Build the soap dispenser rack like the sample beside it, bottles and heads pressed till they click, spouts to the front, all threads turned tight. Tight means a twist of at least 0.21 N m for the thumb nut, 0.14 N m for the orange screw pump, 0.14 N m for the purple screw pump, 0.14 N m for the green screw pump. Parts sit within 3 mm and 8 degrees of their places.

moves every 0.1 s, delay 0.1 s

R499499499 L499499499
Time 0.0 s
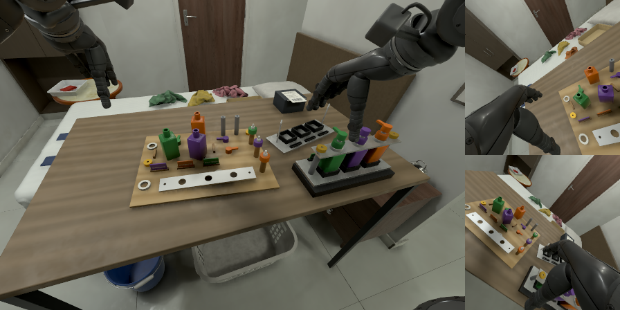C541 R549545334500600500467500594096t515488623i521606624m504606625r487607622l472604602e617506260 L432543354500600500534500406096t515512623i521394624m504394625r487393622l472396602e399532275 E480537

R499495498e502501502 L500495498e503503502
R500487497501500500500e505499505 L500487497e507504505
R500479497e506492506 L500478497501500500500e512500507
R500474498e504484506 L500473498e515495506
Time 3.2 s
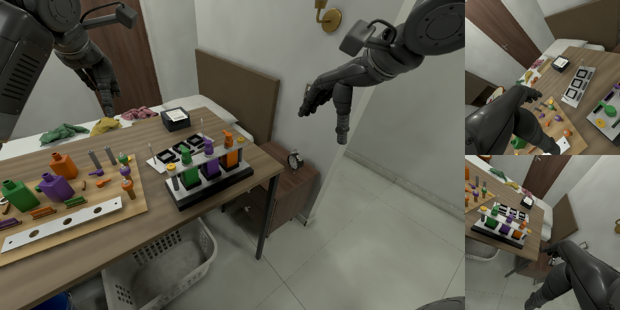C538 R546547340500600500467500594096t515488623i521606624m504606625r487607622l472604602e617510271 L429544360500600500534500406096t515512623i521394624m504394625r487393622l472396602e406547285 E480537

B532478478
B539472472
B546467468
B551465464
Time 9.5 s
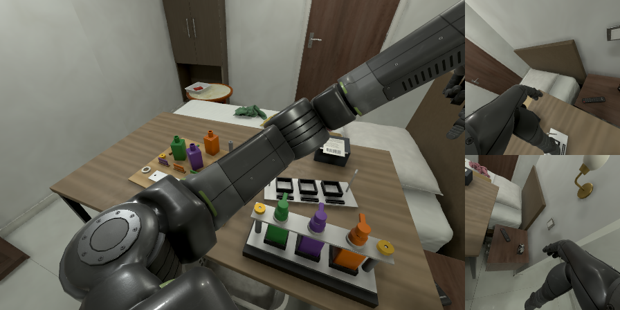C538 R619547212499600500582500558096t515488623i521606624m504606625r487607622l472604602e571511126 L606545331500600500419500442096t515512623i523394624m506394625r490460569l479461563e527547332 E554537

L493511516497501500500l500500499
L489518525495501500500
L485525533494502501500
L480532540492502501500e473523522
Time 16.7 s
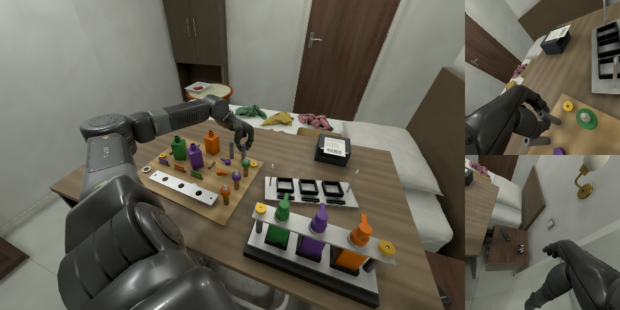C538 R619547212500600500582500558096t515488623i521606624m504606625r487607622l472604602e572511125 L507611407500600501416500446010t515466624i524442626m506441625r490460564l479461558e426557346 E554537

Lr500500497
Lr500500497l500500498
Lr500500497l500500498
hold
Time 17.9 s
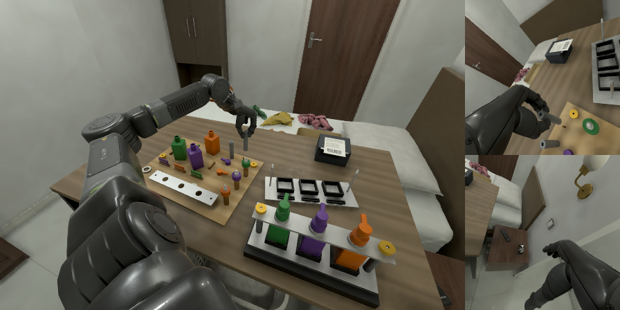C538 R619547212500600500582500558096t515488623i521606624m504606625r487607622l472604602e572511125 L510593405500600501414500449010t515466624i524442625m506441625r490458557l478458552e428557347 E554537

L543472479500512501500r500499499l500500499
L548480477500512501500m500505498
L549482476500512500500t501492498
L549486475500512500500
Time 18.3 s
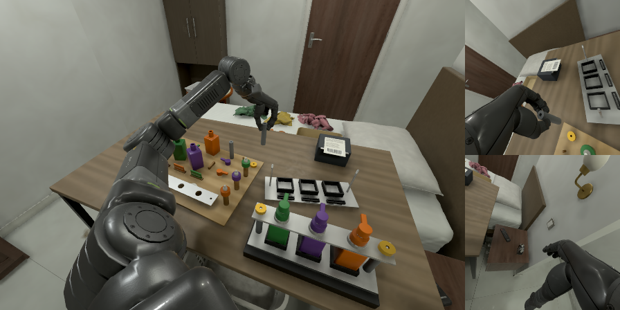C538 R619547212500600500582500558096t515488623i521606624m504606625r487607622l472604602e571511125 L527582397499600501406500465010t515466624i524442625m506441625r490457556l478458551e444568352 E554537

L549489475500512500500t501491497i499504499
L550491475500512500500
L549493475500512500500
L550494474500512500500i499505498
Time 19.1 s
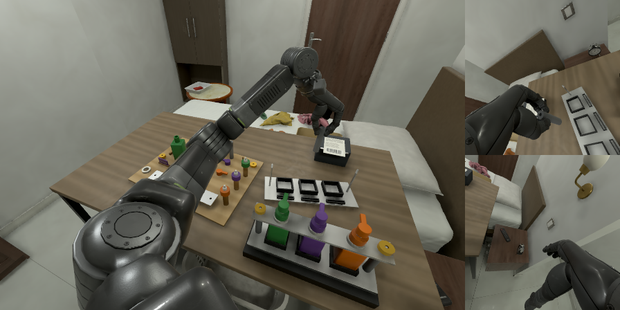C538 R619547212500600500582500558096t515488623i521606624m504606625r487607622l472604602e571511125 L565576377499600501400499495010t515466624i523442625m506442625r490457556l478458551e481570355 E554537

L549503475500512500500
L546506476500511500500
L541509479500510499500
L529512485500508499500
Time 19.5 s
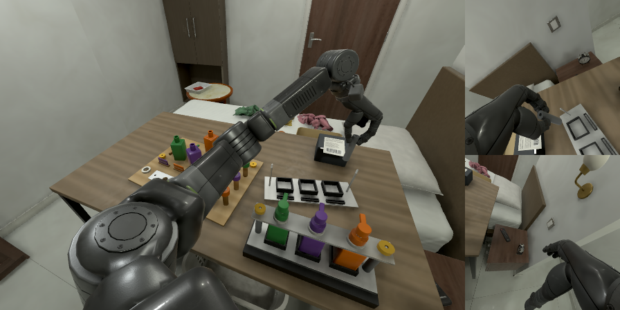C538 R619547212500600500582500558096t515488623i521606624m504606625r487607622l472604602e571511125 L587578366499600501401499514010t515466624i524443625m507442625r490457556l478458551e499568350 E554537

L517511491501505499500
L507507496
L500503499500501500500
hold
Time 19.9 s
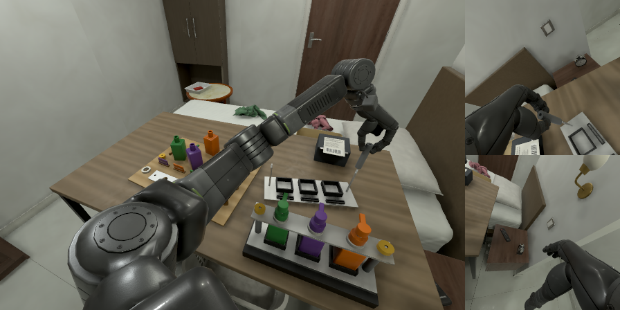C538 R619547212499600500582500558096t515488623i521606624m504606625r487607622l472604602e571511125 L594582362500600501402499521010t515466624i524443625m507442625r490457556l478458551e506568347 E554537

hold
L499498500
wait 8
L497499501
Lt502489497m499506497
hold
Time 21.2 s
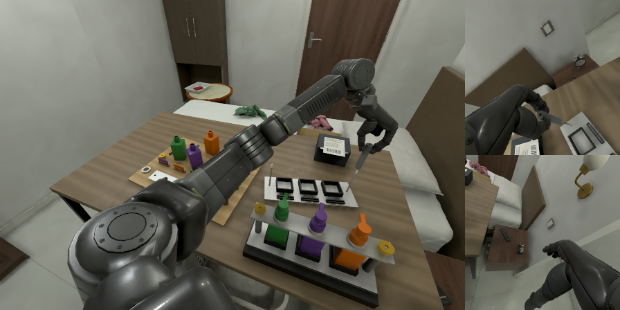C538 R619547212499600500582500558096t515488623i521606624m504606625r487607622l472604602e571511125 L594582363500600501402499521010t515466624i524443625m507442625r490457556l478458551e506568347 E554537

hold
hold
hold
L499498500
hold
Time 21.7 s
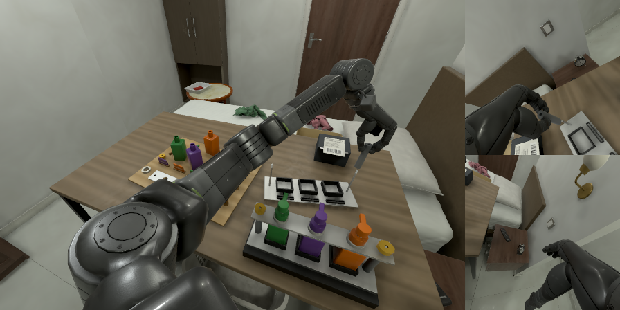C538 R619547212499600500582500558096t515488623i521606624m504606625r487607622l472604602e571511125 L593582363500600501402499521009t516466624i524442625m506442625r490457556l478458551e506568347 E554537

hold
hold
L499503498501500498500
L499506496501500497500t500490497
L499507497
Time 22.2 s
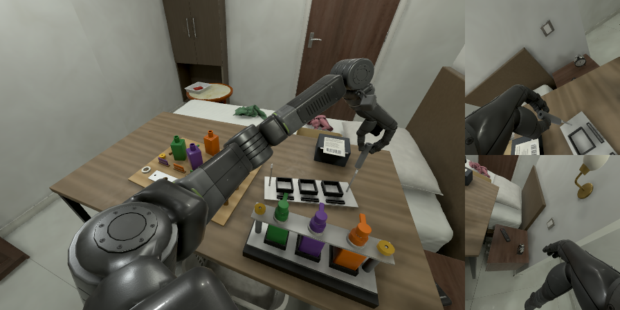C538 R619547212499600500582500558096t515488623i521606624m504606625r487607622l472604602e571511125 L594583362500600502402500521009t516466624i524442625m506442625r490457556l478458551e506569347 E554537

L499506499e495503501
L499506500
L499505500
L499503500
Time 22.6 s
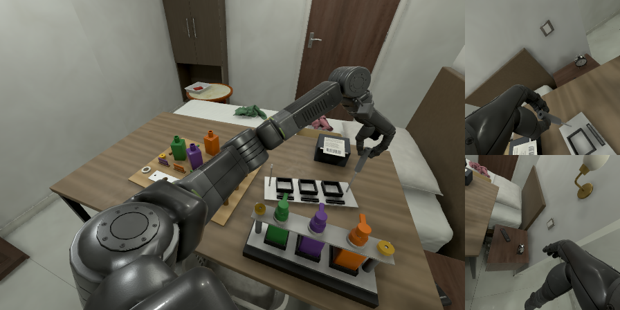C538 R619547212500600500582500558096t515488623i521606624m504606625r487607622l472604602e571511125 L594586362502600502402502521009t516466624i524442625m506442625r490457556l478458551e504571347 E554537

hold
hold
hold
L499507500
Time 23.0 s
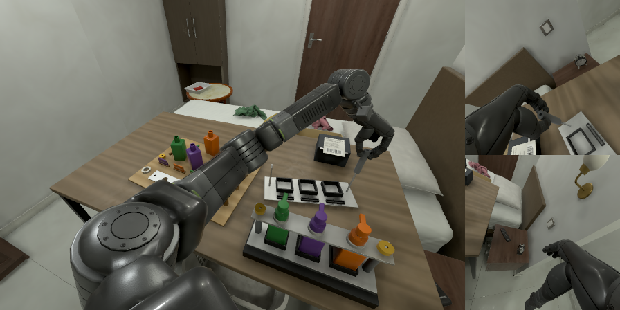C538 R619547212499600500582500558096t515488623i521606624m504606625r487607622l472604602e571511125 L594587362502600502402502521009t516466624i524442625m506442625r490457556l478458551e503572347 E554537

L499516500
L499526500
L499530500
L498534500
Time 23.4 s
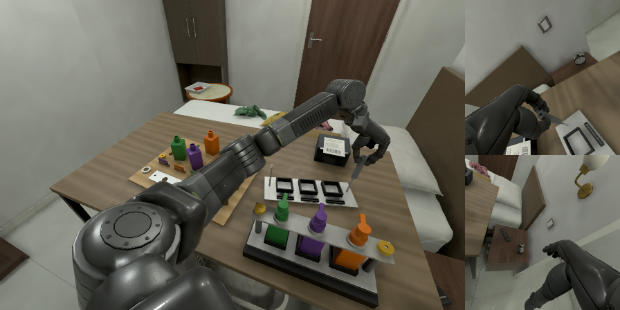C538 R619547212499600500582500558096t515488623i521606624m504606625r487607622l472604602e571511125 L594595362502600502402502521009t516466624i524442625m506442625r490457556l478458551e502575347 E554537

L499532501
L499529500
L499522500
L499515500
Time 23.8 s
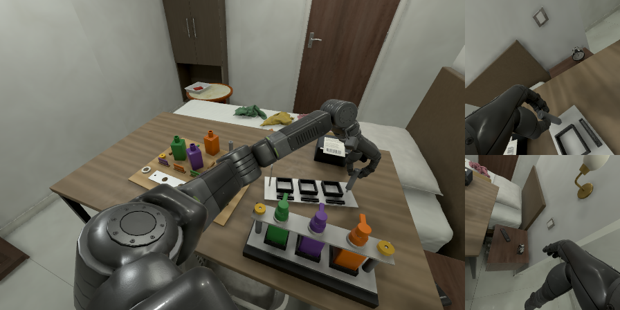C538 R619547212499600500582500558096t515488623i521606624m504606625r487607622l472604602e571511125 L594608362502600502402502521009t516466624i524442625m506442625r490457556l478458551e500582345 E554537

L499508500
hold
hold
hold
Lt500495499i500502500m500503499
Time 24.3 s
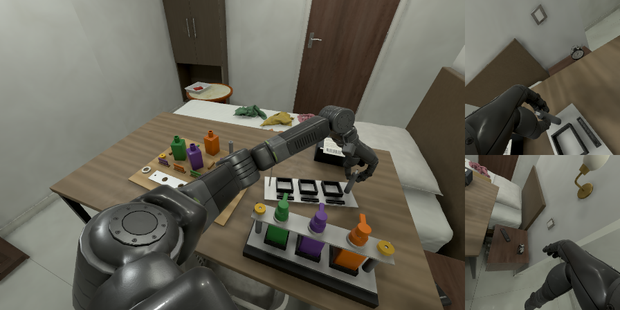C538 R619547212500600500582500558096t515488623i521606624m504606625r487607622l472604602e571511125 L594611362502600502402502521009t516466624i524442625m506442625r490457556l478458551e499584345 E554537

Lt501500500i500501500m500501500
Lt500501500i500499500m500499500
Lt500501500i500498500m500498500
Lt500502500i500497500m500497500
Lt500502500i500497500m500497500
Lt500506500i500494500m500493500r500501502l501501503
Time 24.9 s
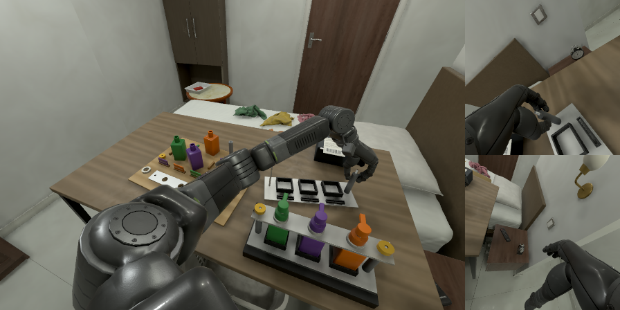C538 R619547212499600500582500558096t515488623i521606624m504606625r487607622l472604602e571511125 L594611362502600502402502521015t516469624i524439625m506439625r490457556l478458551e499584345 E554537

Lt499504500i500494500r500502506l500501503
Lr500501505l501502506
Ll500501503
Lr500500502l500500503
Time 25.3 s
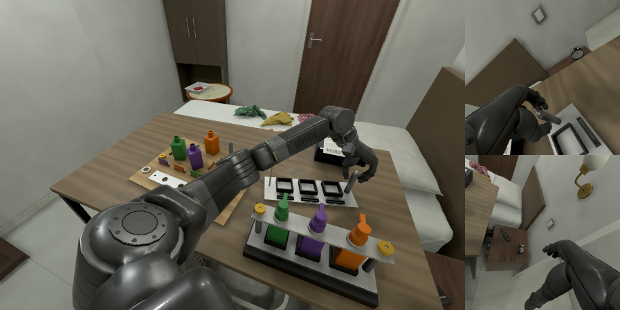C538 R619547212500600500582500558096t515488623i521606624m504606625r487607622l472604602e571511125 L594611362502600502402502521025t515473624i524433625m506433625r490459561l478460556e499584345 E554537

Lr500500502l500500502
Lr500500502
Lr500500502
Lr500500502l501500501
hold
Lr500501501e495491506
Lr500501501l500501501e491483511
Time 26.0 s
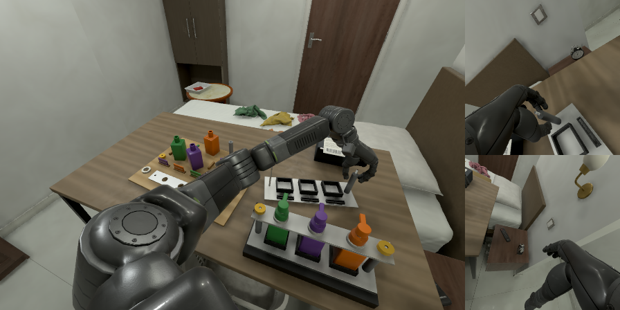C538 R619547212500600500582500558096t515488623i521606624m504606625r487607622l472604602e571511125 L594611362502600502402502521026t515474624i524433625m506433625r490459565l479460559e499584345 E554537

Le490478513
Le491479511
Le493479509
Le494479508
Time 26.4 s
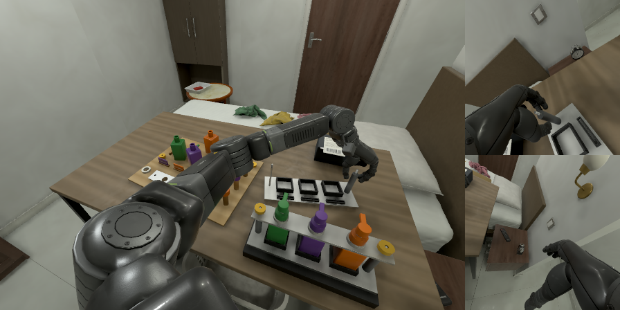C538 R619547212500600500582500558096t515488623i521606624m504606625r487607622l472604602e571511125 L593611362502600502402501521026t515474624i524433625m506433625r490460566l478461560e496576349 E554537

Le495478507
Le496478506
Le497478505
Le498478504
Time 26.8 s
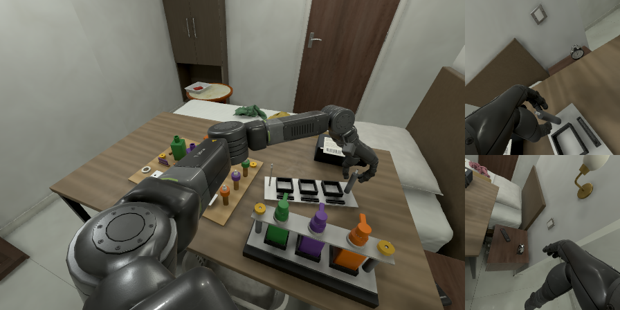C538 R619547212500600500582500558096t515488623i521606624m504606625r487607622l472604602e571511125 L594611362502600502402502521026t515473624i524433625m506433625r490460566l478461560e494567352 E554537

Le499478503
Le500478502
Le501478501
Le501481500
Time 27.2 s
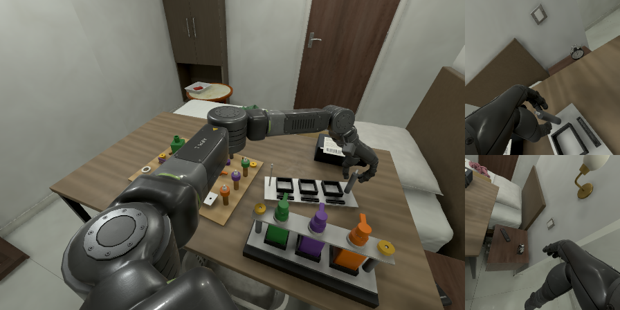C538 R619547212500600500582500558096t515488623i521606624m504606625r487607622l472604602e571511125 L593611362502600502402502521026t515473624i524433625m506433625r490460566l478461560e494558354 E554537

hold
hold
hold
hold
L499492500
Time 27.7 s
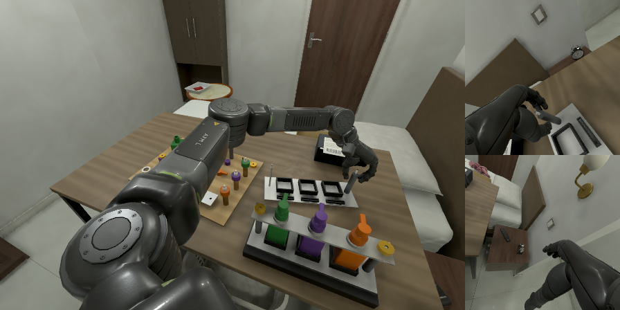C538 R619547212499600500582500558096t515488623i521606624m504606625r487607622l472604602e571511125 L594611362502600502402502521026t515473624i524433625m506433625r490460566l478461560e494553354 E554537

L499482500
L499468500
L497459501t500502500i500498500m501498500
L486456506500498500500e486478503
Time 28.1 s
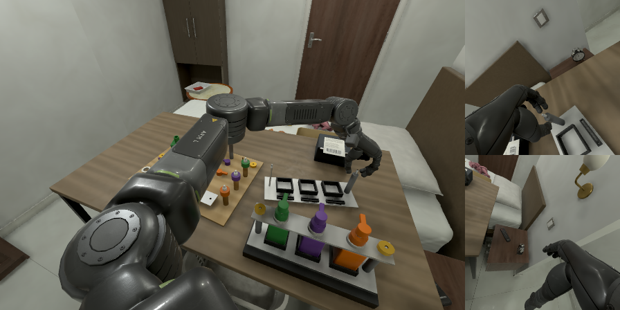C538 R619547212499600500582500558096t515488623i521606624m504606625r487607622l472604602e571511125 L593602362502600502402502521026t515474624i524433625m506433625r490460566l478461560e494551354 E554537

L473459513500496500500e475479506
L460470520500494500500e464486508
L453482524499494500500e457494507
L449489526499495500500e456498506
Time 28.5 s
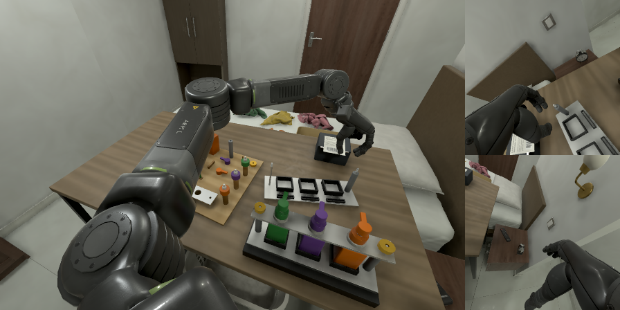C538 R619546212499600500582500558096t515488623i521606624m504606625r487607622l472604602e571511125 L581587368502600502401502515029t515475624i524431625m507431625r490460566l478461560e484542356 E554537

L449494526499495500500e456501503
L449498525500495501500e457504501
L450498525500495501500e459504499
L449501525500495501500e461505497
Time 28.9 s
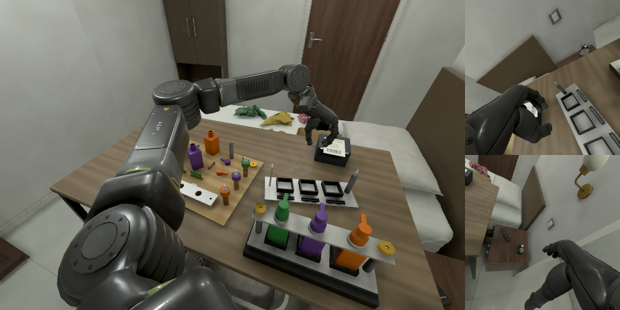C538 R619547212500600500582500558096t515488623i521606624m504606625r487607622l472604602e571511125 L561586378502600502400502508030t515475624i524431625m507431625r490460566l478461560e466543357 E554537

L450502526499495501500
L450504526499494500500
L450506525499494501500
L450506525500495501500
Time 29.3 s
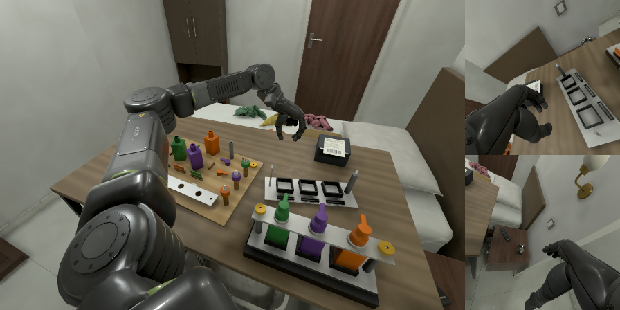C538 R619547212500600500582500558096t515488623i521606624m504606625r487607622l472604602e571511125 L541588389501600501400501500030t515475624i524431625m507431625r490460566l478461560e450546356 E554537

L451506525500495501500
L451508525500495500500
L452509525500495500500
L452512525500495501500
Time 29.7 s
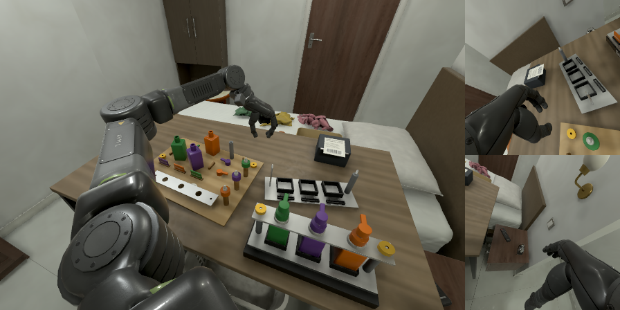C538 R619547212500600500582500558096t515488623i521606624m504606625r487607622l472604602e572511125 L520591400501600501400501493030t515475624i524431625m507431625r490460566l478461560e438549352 E554537

L452513525499494501500
L455515523499495500500
L460517520500495500500
L472517514500496501500
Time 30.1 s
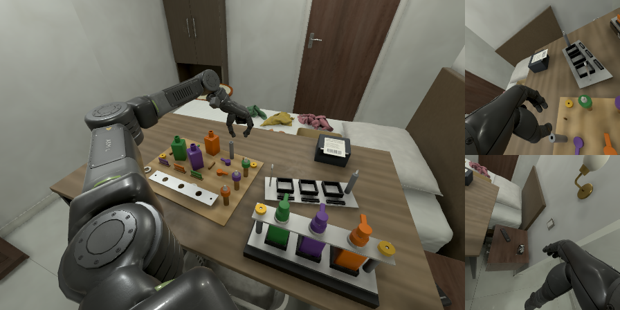C538 R619547212500600500582500558096t515488623i521606624m504606625r487607622l472604602e572511125 L501597410501600500401501485030t515475624i524431625m507431625r490460566l478461560e431551349 E554537

L483514509
L494508504
hold
hold
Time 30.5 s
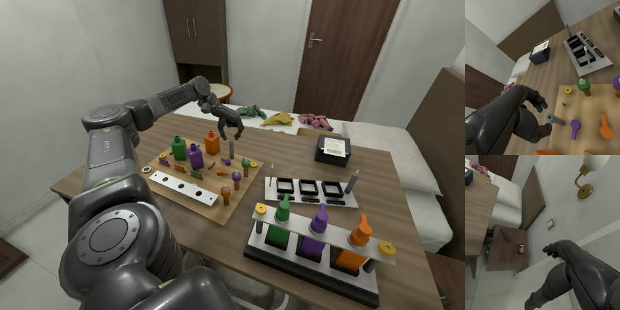C538 R619547212500600500582500558096t515488623i521606624m504606625r487607622l472604602e572511125 L494602413500600500402500482030t515475624i524431625m507431625r490460566l478461560e429552348 E554537

hold
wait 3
L503499499
hold
hold
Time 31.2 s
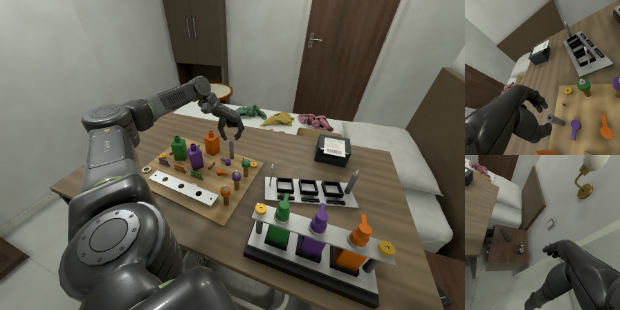C538 R619547212500600500582500558096t515488623i521606624m504606625r487607622l472604602e572511125 L495602413500600500402500482030t515475624i524431625m507431625r490460566l478461560e429552348 E554537

hold
L502503500500499500500
L502507501
L501513501
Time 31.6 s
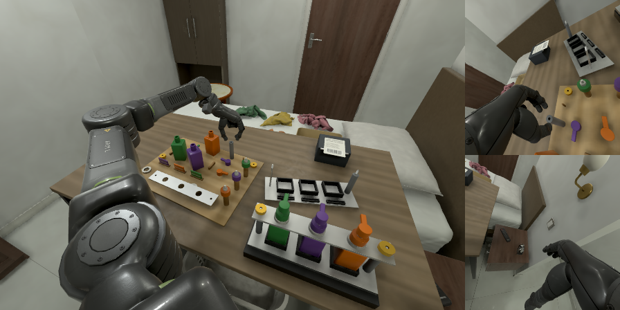C538 R619547212500600500582500558096t515488623i521606624m504606625r487607622l472604602e572511125 L495602413500600500402500482030t515475624i524431625m507431625r490460566l478461560e429552348 E554537

L501516500
L501515499
L501512500t500497500i500503500m500502500
L501508500i500501500m500501500
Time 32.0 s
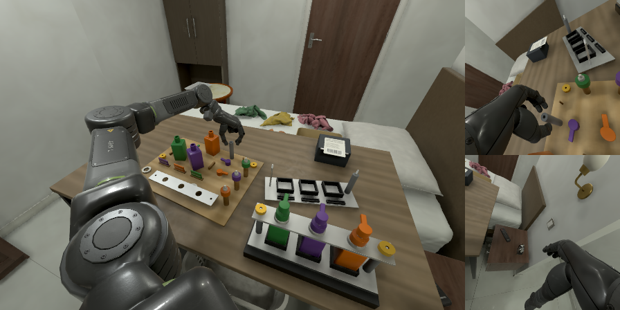C538 R619547212500600500582500558096t515488623i521606624m504606625r487607622l472604602e572511125 L495609413500600500402500482029t515475624i524431625m507431625r490460566l478461560e429553348 E554537

L501505500t501493498i499503499m499503499r500500499l501499499
Lt500497500i500503500m500503500r500500501l501500500
Lt500497500i500502500m500501500r500500499
Lt500495499i500503499m500502499r500500498l500500498
